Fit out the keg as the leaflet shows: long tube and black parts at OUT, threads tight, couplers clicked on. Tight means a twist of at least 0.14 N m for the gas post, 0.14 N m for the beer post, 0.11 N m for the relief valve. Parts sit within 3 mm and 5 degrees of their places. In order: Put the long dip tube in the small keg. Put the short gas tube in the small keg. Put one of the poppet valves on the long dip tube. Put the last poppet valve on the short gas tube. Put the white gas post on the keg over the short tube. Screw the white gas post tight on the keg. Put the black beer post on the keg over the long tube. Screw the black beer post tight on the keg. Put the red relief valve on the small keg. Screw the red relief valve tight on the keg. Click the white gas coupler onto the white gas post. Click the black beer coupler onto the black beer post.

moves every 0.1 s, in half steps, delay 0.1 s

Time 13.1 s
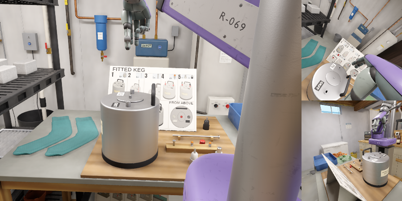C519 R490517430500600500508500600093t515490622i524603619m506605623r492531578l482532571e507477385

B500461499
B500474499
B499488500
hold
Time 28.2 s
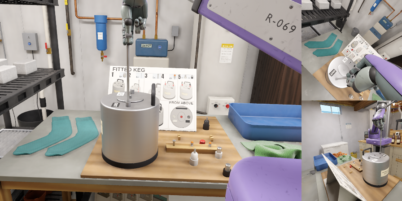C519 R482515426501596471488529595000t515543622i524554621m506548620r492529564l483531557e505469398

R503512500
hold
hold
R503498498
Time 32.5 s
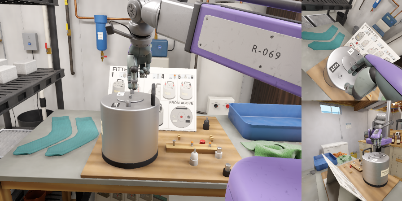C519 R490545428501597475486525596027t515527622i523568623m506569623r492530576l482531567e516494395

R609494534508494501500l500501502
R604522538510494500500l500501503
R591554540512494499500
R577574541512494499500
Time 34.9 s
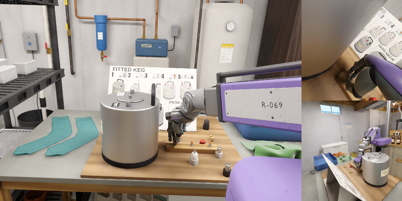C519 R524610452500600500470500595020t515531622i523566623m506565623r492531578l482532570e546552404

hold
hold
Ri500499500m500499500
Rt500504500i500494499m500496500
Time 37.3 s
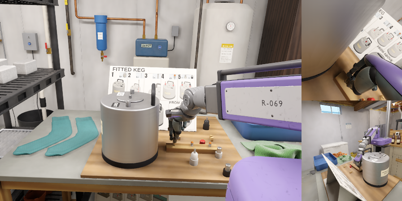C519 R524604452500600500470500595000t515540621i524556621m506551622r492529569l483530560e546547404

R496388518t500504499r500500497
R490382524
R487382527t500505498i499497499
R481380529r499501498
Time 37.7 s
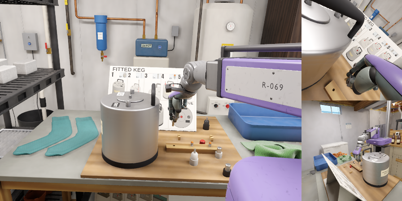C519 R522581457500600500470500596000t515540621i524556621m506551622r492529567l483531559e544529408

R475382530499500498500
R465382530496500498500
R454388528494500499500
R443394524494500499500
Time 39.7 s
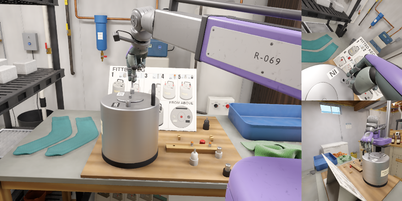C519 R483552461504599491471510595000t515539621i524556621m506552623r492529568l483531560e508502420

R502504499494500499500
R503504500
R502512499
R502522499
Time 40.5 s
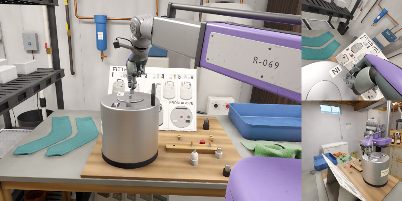C519 R483558461504599488471513595000t515539621i524556621m506552623r492529568l483531560e508507422

Rt501504499i499498499r499500500l500500502
hold
hold
Rt500502500i500499500r500500499l501500500
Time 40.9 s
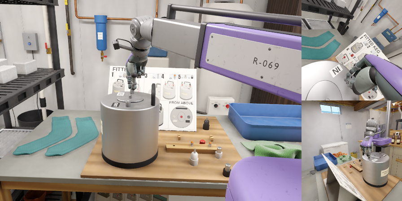C519 R483559462504599488471513595000t515540621i523556621m506551622r491529569l483531561e507507422

Rt499500500i500499500l500500499
Rt500499500i500500501m500501500
hold
Rt500499499i500501500m500502500
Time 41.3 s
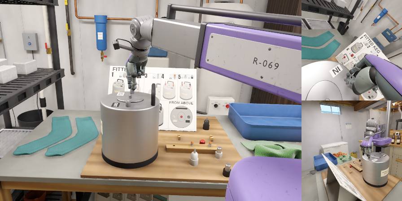C519 R483559462504599488471513595001t515538622i524556622m506551622r492529569l482531560e507507422

Rt500498499i500502500m500503500
Rt500495500i500506501m500507500r500500501l501500501
Rt500491501i500509501m500515501r500501503l500500502
Rt500490501i500510501m500519501r500502505l500501508
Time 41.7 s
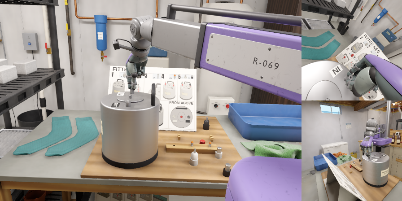C519 R483559462504599488471513595013t515533621i524562623m506559622r492529570l482531561e507507422

R502494499t500494500i500505500m500511500r500502505l500501507
R503476498t500497500i500502500m500502500r500501503l500501506
R510456500r500500502
R536438501m500498500r500500502l500501502
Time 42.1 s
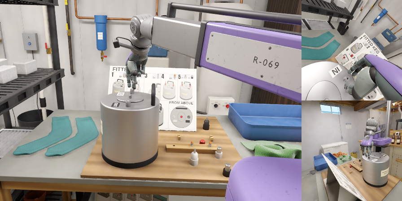C519 R483555462504599488471513595027t515527622i524568623m506569623r492531576l482532568e508504422

R564432503l500501502
R592448500r500500501
R606476497
R611510493502502499500
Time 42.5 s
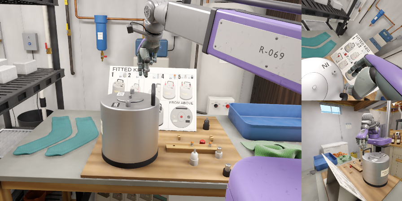C519 R499545462504599488471512595027t515527622i524568623m506568623r492531578l482532570e522496421

R608536488502506499500
R598558486503512500500
R590570484503518500500
R579582482506522501500
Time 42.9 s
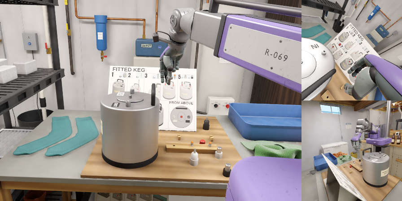C519 R519556460502599490478511597027t515527622i524568623m506568623r492531578l482532570e538506416

R572588480507526500500
R566594479507530500500
R559598479507530500500
R552602480507530500500
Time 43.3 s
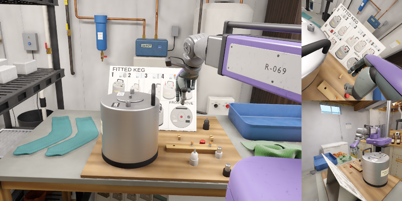C519 R532574456500600494496506600026t515527622i524568623m506568623r492531578l482532570e546522408

R548602480509528499500
R543604481509526499500
R536602481506524498500
R525586487504518499500
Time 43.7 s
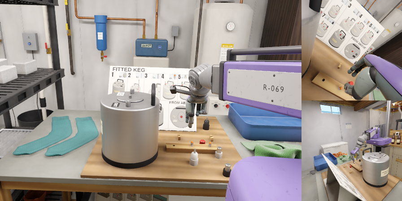C519 R540595453500600499515501599026t515527622i524568623m506568623r492531578l482532570e549540402

R516564491502512499500
R509534496502506499500
R505512496
hold
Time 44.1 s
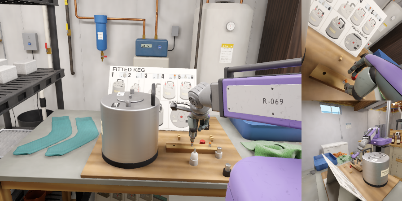C519 R542604452500600500520500598026t515527622i524568623m506568623r492531578l482532570e549547401

R502498499
hold
R502506499t500503500i500497500m500497500
R502518499t501504499i500498500m500498500
R503528500t501514496i499493499m500494498r500499497l501499498
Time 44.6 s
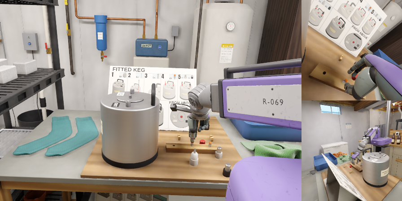C519 R542606452501600500520500598022t515529622i524566623m506566623r492531578l482532570e549548401

R503532500t500501500i500499500m500499500r499500500l501500501
R502524499t500505499i500496499m500497499r500500499l501500500
R502512499500500503500t499494502i501502500m500501501r500500501l500501502
hold
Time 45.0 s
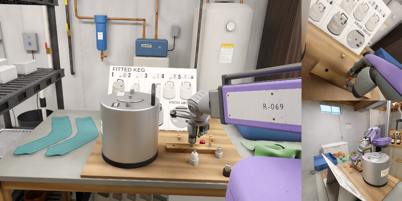C519 R542611452500600500520500598014t515534621i524562622m506564622r492531577l482532570e549553402

Ri500503501
hold
Rt500502500m500499500
R502498499500502500500t501505500i500496499m500496500
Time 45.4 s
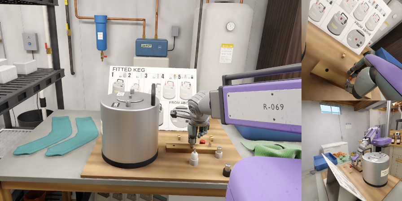C519 R542611452500600500520500598020t515530622i524565623m506564623r492531578l482532571e549553402

Ri500493499m500496500
Rt500504500m500496500
Rt500504500m500496500
Ri500497499m500496500
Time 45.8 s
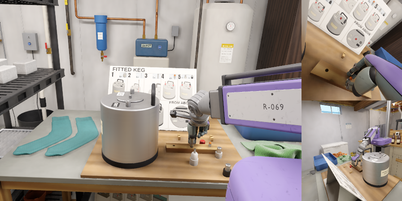C519 R542611452500600500521500598008t515536622i524559622m506559623r492531578l482532571e549553402

Rt500504500i500496499m500496500
Rt500504500m500495500
Rt500499500i500502501m501500500
Ri500501500m500501500
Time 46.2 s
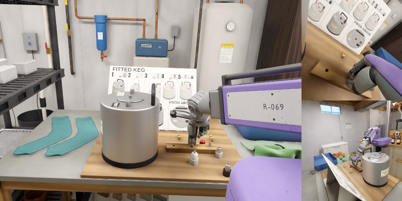C519 R542611452500600500521500598004t515537623i524556622m506556623r492531578l482532571e549553402

Ri500497499
Ri500497499
Ri500503501
hold
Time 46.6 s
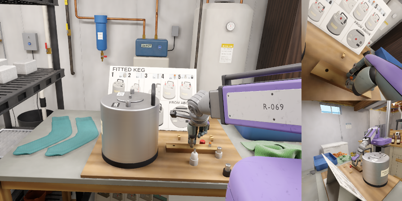C519 R542611452500600500521500598006t515536622i524556621m506557623r492531578l482532571e549553402

Ri500503501
Ri500497500
Ri500495499
Ri500495499
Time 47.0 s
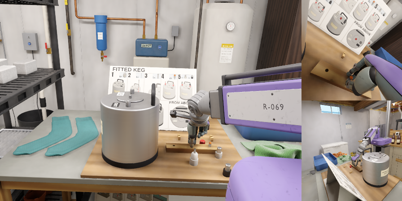C519 R542611452500600500521500598006t515536622i524556621m506557623r492531578l482532571e549553402

Rt500503499i500499500m500498499
Rt500508497i499498499m500496498r500500497l501500498
Rt500507498r500499496l501499496
Rt500505499m500497499r500499496
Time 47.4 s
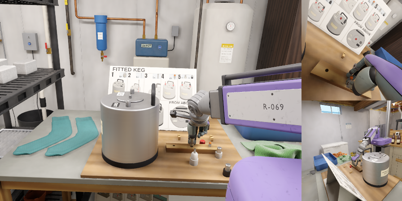C519 R542611452500600500521500598002t515538621i524554621m506556623r492531576l482532568e549553402

Rr500499496l501499496
Rr500499496l501500496
Rt501505498m500497499r500499496
Rr500499496l501500498
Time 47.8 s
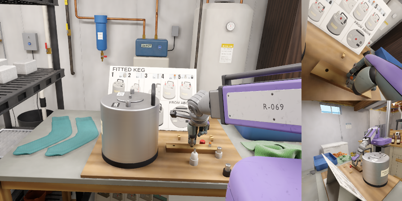C519 R542611452500600500521500598002t515538622i523554621m506556623r492530571l482531563e549553402

hold
R502494499t500506498r500500497l501500499
R502474499m500496499l501500499
R499448498r500500497
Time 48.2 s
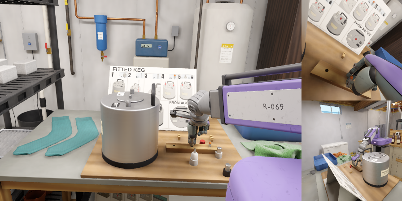C519 R542609452500600500521500598002t515538622i524554621m507556623r492529569l483531561e549551402

R493420497m499496498
R485400496r500500497l501500500
R474388494t500506498i499498500l501500499
R467388492500498500500
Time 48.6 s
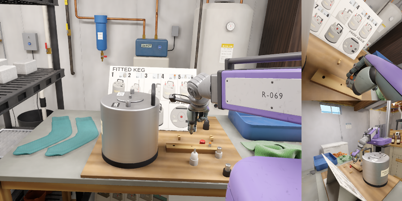C519 R539591452500600500521500598001t515539622i524555621m506555622r492529567l483531560e547537401

R463388490i499497499r499500497
R459390488i500496499
R453394487500500500500
R448398483
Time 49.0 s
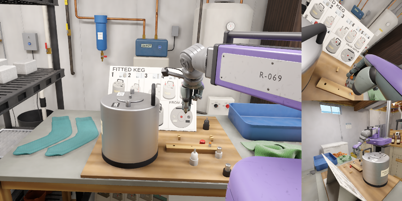C519 R530570449500600500520500598001t515539622i524554621m506555622r492529566l483531559e540520399

R443400480t501507498m500496499
R438404476502498499500
R430412472
R421422466504498499500
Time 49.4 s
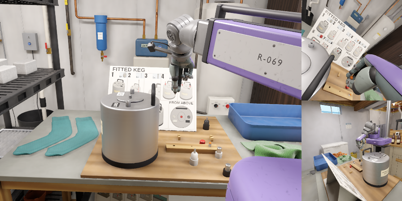C519 R518551445501600501520499598000t515539622i524553621m506555623r492529566l483531559e530505395

R412436460
R405452455503498500500
R405476451503498500500
R404500446
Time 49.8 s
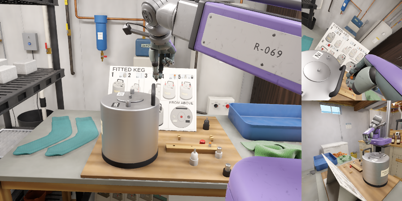C519 R500542437501600504519496598000t515539622i524553621m506554623r492529566l483531559e515498388

R410530447503498500500
R420550452
R444558464502498499500
R469550478
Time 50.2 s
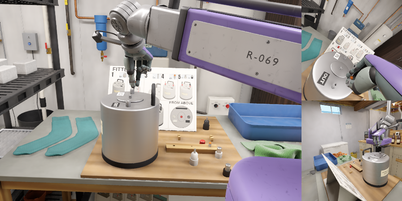C519 R484550427502600506518494598000t516539622i524553621m506554623r492529566l483531559e501505381

R489530491
hold
R502500499
hold
hold
